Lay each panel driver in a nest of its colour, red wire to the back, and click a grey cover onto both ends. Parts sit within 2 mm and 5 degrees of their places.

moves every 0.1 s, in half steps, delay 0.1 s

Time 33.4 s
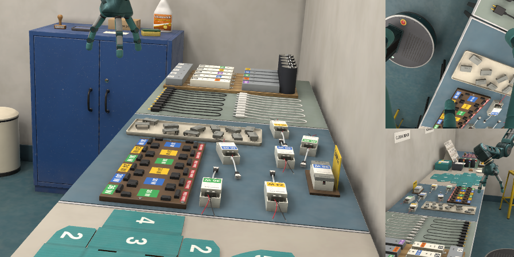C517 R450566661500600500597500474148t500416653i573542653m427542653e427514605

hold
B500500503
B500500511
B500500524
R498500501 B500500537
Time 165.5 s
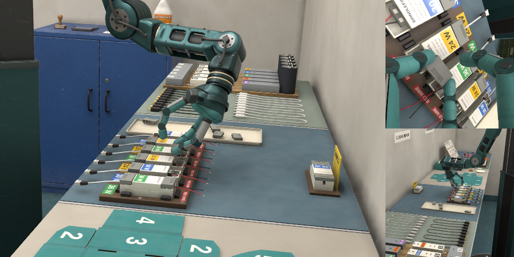C517 R499599546438579502464470588040t500469652i520512650m473515652e469536588

R504510489
hold
hold
R500500500
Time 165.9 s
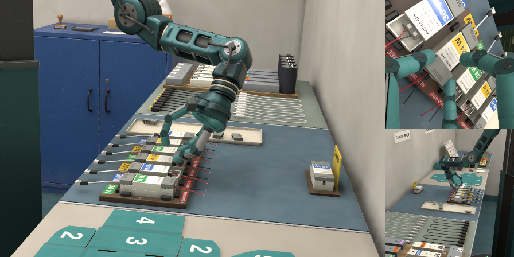C517 R500601542439579507471469591040t500469652i520512650m473515652e474533584

hold
R500504500t500506498m505496499
R498510501t500505499m504497499
R498512501t500501500m502499500
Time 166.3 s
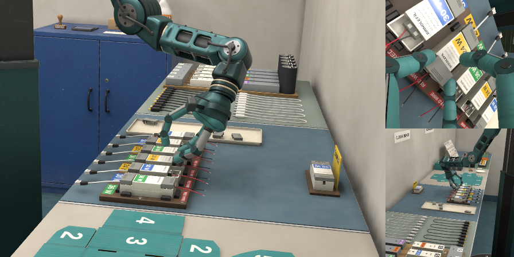C517 R500601542439579507470469590040t500469652i520512650m473516652e474533584

R498512501t500499500m500500499
R500510500t500498500i501501500m499500500
R500508500t500498499i502501500m499501499
Rt500497500i503502500m498501500
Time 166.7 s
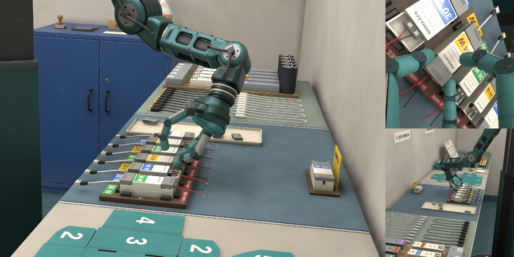C517 R500604542439579507470469590042t500468652i521512650m472516652e474533583

Rt500496500i504502500m496502500
Ri506503500m497502500
Ri507504501m499501500
R500498500i506504502
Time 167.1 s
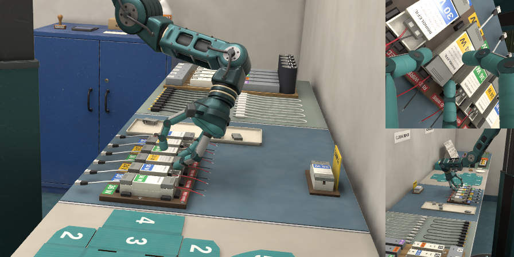C517 R500604542439579507470469590050t500464652i525514650m469518652e474533583

R500488500
R501478502
R504468515499502498500i502501500m500500501
R507466532i501501500
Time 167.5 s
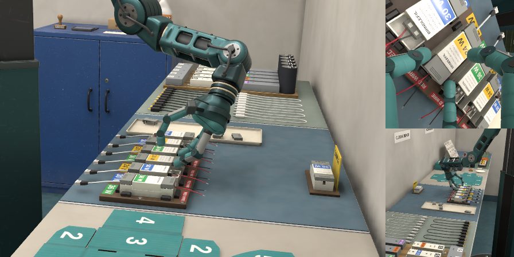C517 R500602542439579507470470591055t500463652i530518652m469518652e474534584

R517470558498504497500
R525478577496506495500
R529486596498506494500
R533490604499506493500
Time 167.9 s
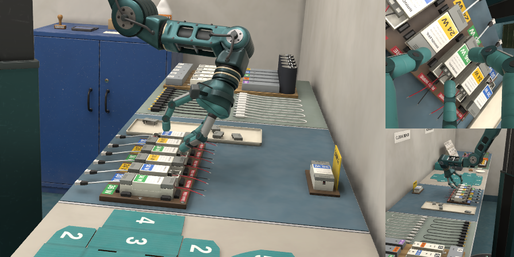C517 R504596555442581506472473592056t500463652i531518652m469518653e471536591

R533496608500506490500
R533498608500508490500
R533502611500506490500
R535504610499506488500
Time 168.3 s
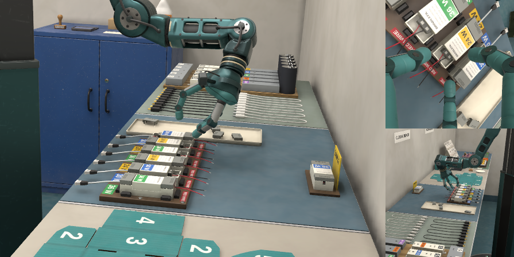C517 R510595574447584508474475593056t500463652i531518652m469518653e471536597

R533510611500506487500
R533512608500506487500
R530518603500504487500
R529522596500504487500
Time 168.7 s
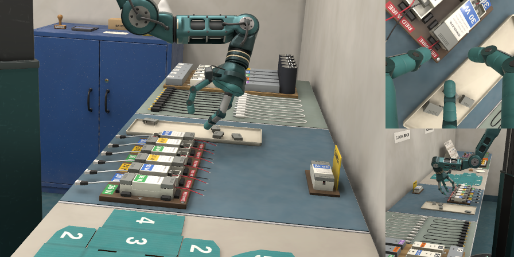C517 R518597597455589508475478595056t500463652i531518652m469518653e474536604

R524528583500504487500
R519530566500504490500
R513530543501502494500
R508528524
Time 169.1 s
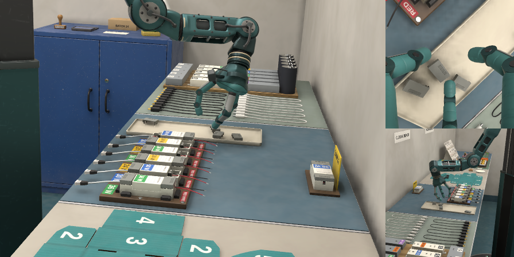C517 R523602614462592508476482595056t500463652i531518652m469518653e477533611

R505518509502500499500
hold
hold
hold
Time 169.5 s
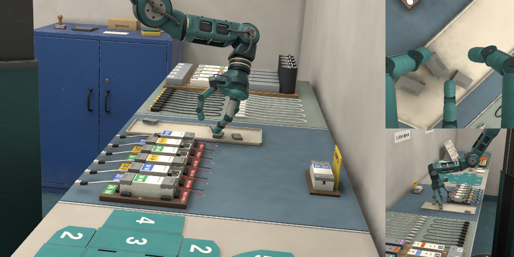C517 R524606617463593509476481595056t500463652i531518652m469518653e480532613

hold
R504506502
R508512501
R508514501
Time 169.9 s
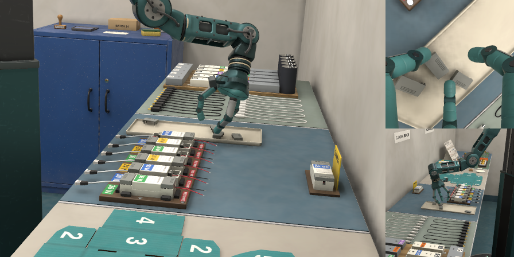C517 R525607617463592509476481595056t500463652i531518652m469518653e481531613

R506512501
R502508506
R503504513
R504502518
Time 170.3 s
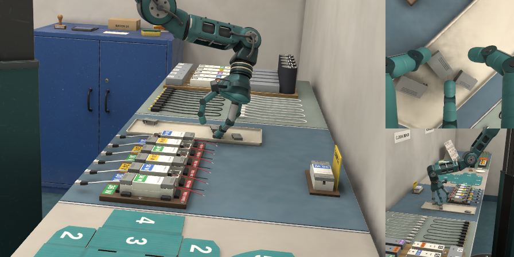C517 R526609618463592509476481595056t500463652i531518652m469518653e482530613

R502502516
R501506507
R500510500t500502500i498499500m503498499
R501510494t500505500i496498500m505497499
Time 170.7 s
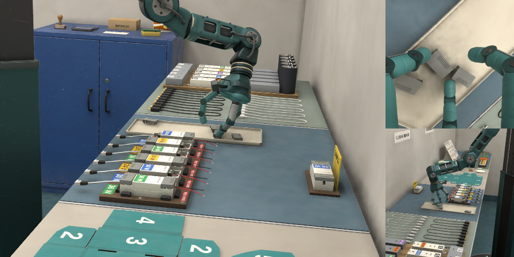C517 R526610620463592509476481595056t500463652i531518652m469518653e484529615

R499508496
Rt500505500i496498500m504498500
R500502500t500499500i496498500m499500500
Rt500502499i498499499m502499499
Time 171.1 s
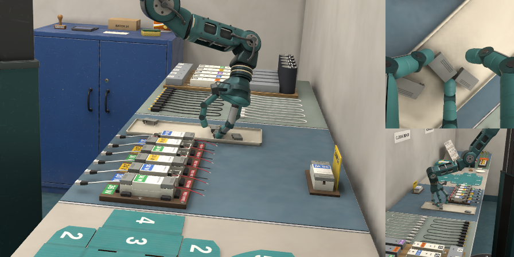C517 R526611620463593509476481595047t500468653i527516652m473516652e485529615

Rt500505498i495497498m507496497
Rm507496498
Rt500505499
R500498500t500505499
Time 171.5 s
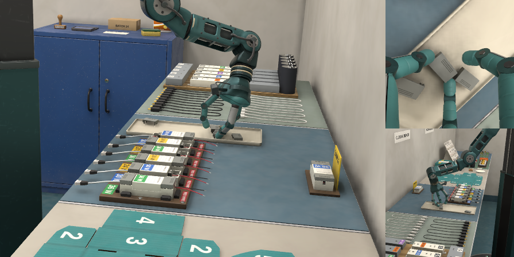C517 R526611620463593509476481595043t500468652i523513651m474515652e485529615

R500486500
R497472500
R488460491
R472458481498498501500
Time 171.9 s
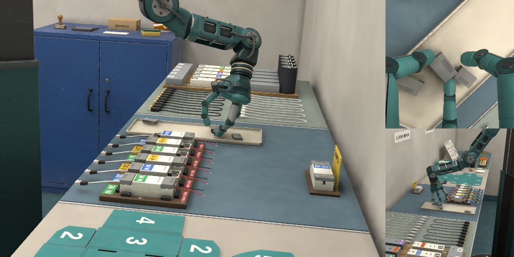C517 R526609620463593509476481595041t500469652i522513650m473515652e483530614

R450458465498496501500
R430464453501494502500
R412472442503492500500
R403480434503490500500
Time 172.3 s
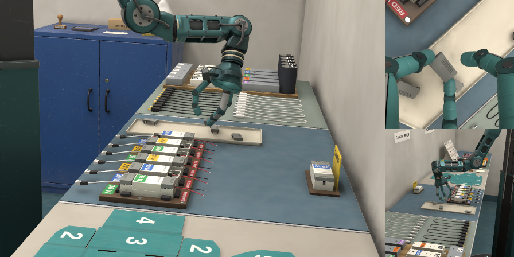C517 R517600614463593508474481595041t500469652i522513650m473515652e470537610

R399490432500490500500
R400498433500490500500
R412506442498492501500
R428512450498494501500
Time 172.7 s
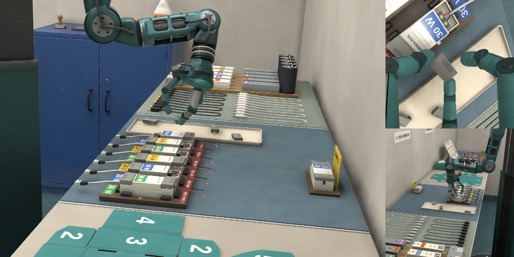C517 R497598600464593507467481593041t500469652i522513650m473515652e447543603

R449518464498496501500
R466522476498496501500
R484516489
R495508496
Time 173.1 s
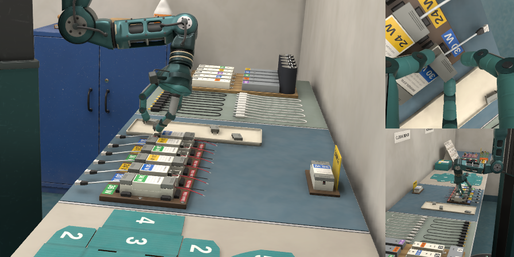C517 R486601592463593505464481591041t500469652i522513650m473515652e435543602

hold
hold
R501504502500504500500
R504508502498510501500t500504499m505497499
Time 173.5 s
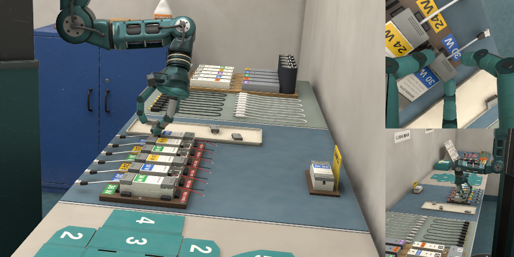C517 R485602592463593504464481591041t500469652i522513650m473515652e434543602

R504512502t500501500m502499500
R501512502t500499500i501500500m499500500
R501510502t500499500i501501500m499501500
R500508500t500498500i502501500m498501500
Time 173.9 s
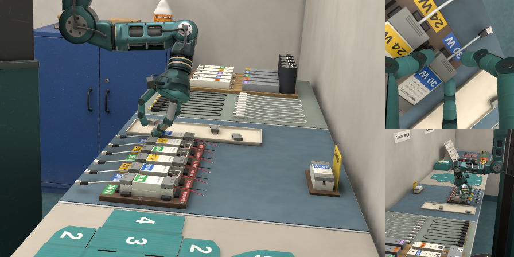C517 R485604592462592505468482593043t500468652i522513650m473516652e436543602

Rt500498500i503502500m498501500
Rt500497499i503502500m498501499
Rt500498500i505503501m498501500
Ri505503501m498501500
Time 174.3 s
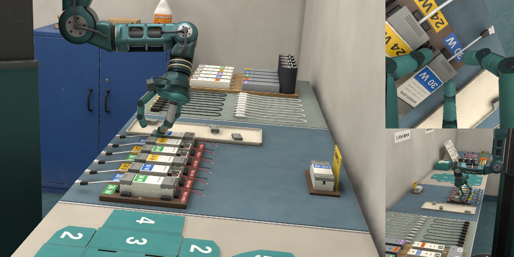C517 R485605592462592505468482593048t500465652i525514650m471517652e436543602

R500498500t500499501i505503502
R500488500
R500476503502498499500i503501501
R495466514500488497500
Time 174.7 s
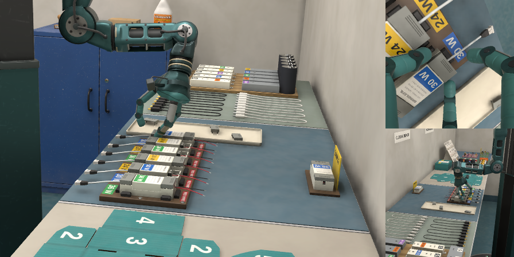C517 R485604592463593505468482593055t500464653i530517652m469518652e435543602

R492462529502476496500
R488468550502460496500
R486478569504446495500
R484488581504434495500
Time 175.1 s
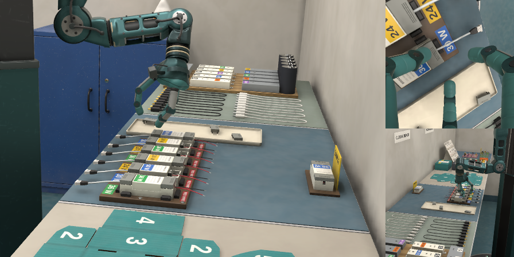C517 R484597598464593500453482586056t500464653i531518652m469518652e432543601

R485494585506428495500
R486502589508426497500
R486506592506426495500
R484514593505426494500
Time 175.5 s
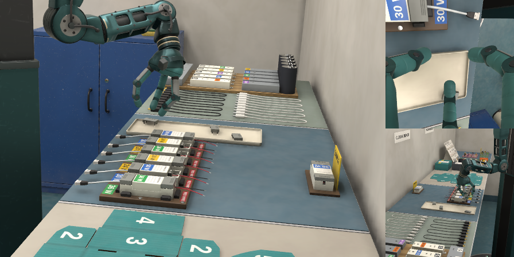C517 R481596614471595487417482554056t500464653i531518652m469518652e428542595

R486522592505426494500
R489530584506434495500
R492534572505446496500
R495538549503464498500
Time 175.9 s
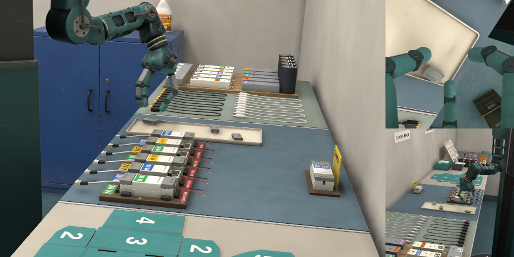C517 R479600632485596477401486506056t500464653i531518652m469518652e432542593

R496538528502480499500
R499526511502492499500
hold
hold
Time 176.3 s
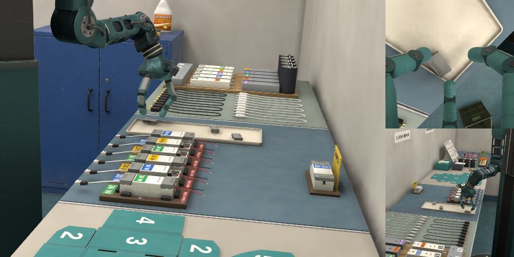C517 R478606639490596476402487488056t500464653i531518652m469518652e434543594

hold
R496512495500498500500
R494522492500496500500
R494526492
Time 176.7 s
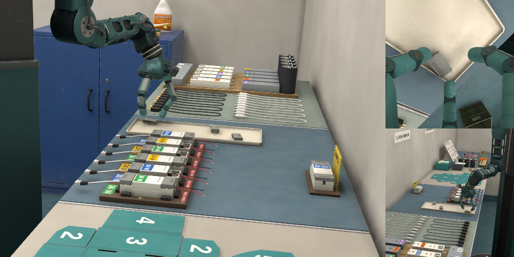C517 R478607639491597476402487488056t500464653i531518652m469518652e434543594

R496520495t500504499i498499500m502499500
R499512498t500506499i496498500m504498500
R500506500t500505500
Rt500504500i496498500m504498500
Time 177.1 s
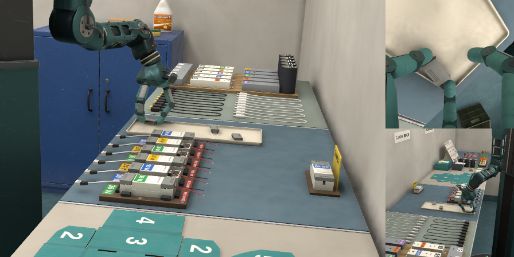C517 R477611638491597476402487486051t500467652i530517652m470517652e433542593

Rt500499500i496498500m499500500
Rt500502499i497498499m504498499
Rt500505498i495497498m507496498
hold
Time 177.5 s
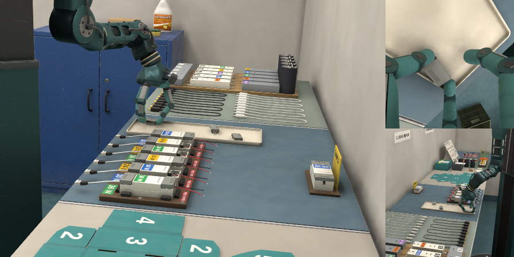C517 R477612638491597476402487486046t500468652i526515652m472516652e434542593

Rt500506499i496498499
R500498500m506496498
R502484499
R502468493500504500500
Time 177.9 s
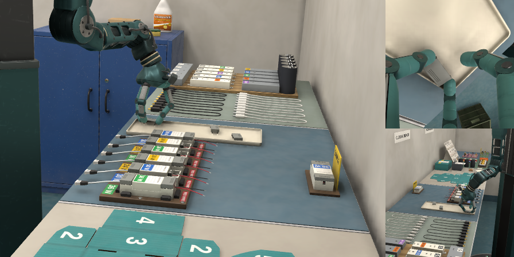C517 R478611638491597476402487486041t500470652i521512650m473516652e433542593

R506458472497516502500
R515458448493528508500
R522464424492538509500
R527472411492544506500
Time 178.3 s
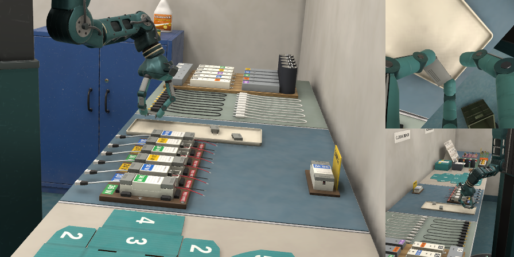C517 R479604633486596475401485497040t500470652i521512650m473516652e432542592

R528478399492548503500
R530484398492550503500
R530488398493550501500
R531492400494550499500
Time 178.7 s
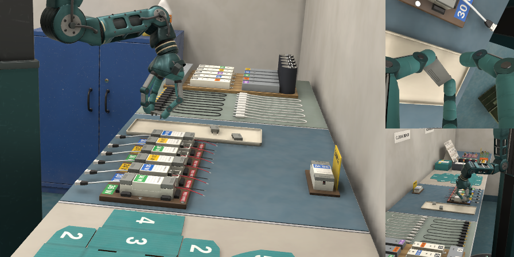C517 R484599613474594478406481529040t500470652i521512650m473516652e427542594

R530494398495550496500
R529496397495548494500
R530498395497548492500
R532502394497546492500
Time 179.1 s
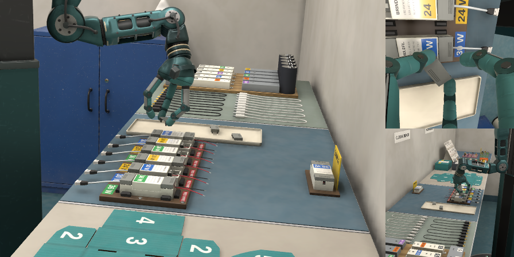C517 R489598593469594486422484561040t500470652i521512650m473516652e428543600

R533504393498546491500
R533506396498544491500
R530510405499538493500
R526514419501532494500
